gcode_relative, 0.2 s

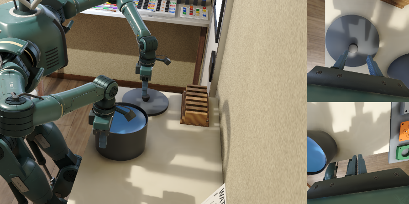R 343 -270 184, -1 0 -100, 0 -100 0, 5. L 434 235 79, 1 -6 -100, 2 -100 6, 56. Base. Camera 518 -1336 1081, -2 83 -56, 99 8 8

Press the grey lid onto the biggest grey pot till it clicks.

T1 G91 G1 X0.0 Y0.0 Z0.0 A0.0 B0.0 C0.0 S7.4
T2 G91 G1 X5.3 Y12.0 Z-10.9 A2.4 B0.1 C-0.9 S56.0
